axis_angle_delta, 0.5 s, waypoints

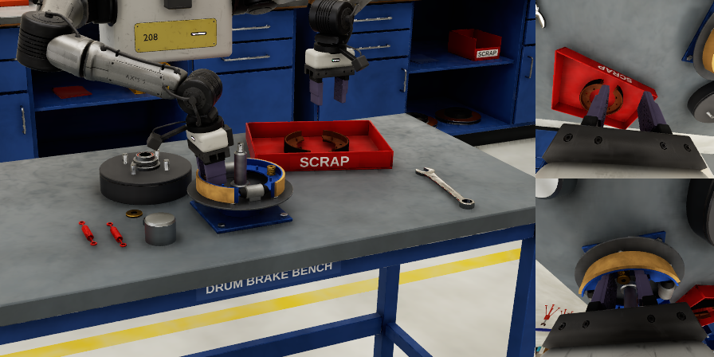R 600 -100 88, 0 14 -99, -100 0 0, 30. L 492 208 188, 0 0 -100, -1 -100 0, 46. Base. Camera 2049 -641 682, -85 39 -36, 41 91 1

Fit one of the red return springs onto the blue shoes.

right position: 0.0 -1.3 3.9; rotation: -0.97 -0.26 0.04 0.7; gripper: 5.9
left position: 0.0 0.0 0.0
base: 0.0 0.0 0.0
